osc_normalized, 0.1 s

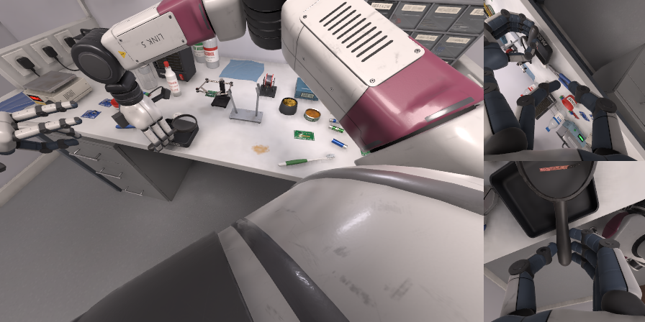R 608 11 53, 1 -1 -100, -90 -44 0, 19, tips 0 -19 144, 23 16 146, 0 17 146, -23 17 146. L 665 197 111, 18 -72 -67, 25 69 -68, 11, tips 0 15 145, 23 -102 129, 0 -14 147, -23 -102 129. Camera 188 -37 422, 49 -29 -82, -51 -86 0

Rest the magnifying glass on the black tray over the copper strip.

[0.001, -0.004, -0.017, -0.013, -0.001, 0.000, 0.93, 0.000, 0.000, 0.000, 0.000, 0.000, 0.000, 0.000, 0.000, 0.000, 0.000, 0.000, 0.000, 0.000, 0.000, 0.000, 0.000, 0.000, 0.000, 0.81, 0.000, 0.000, 0.000, 0.000, 0.000, 0.000, 0.000, 0.000, 0.000, 0.000, 0.000, 0.000]
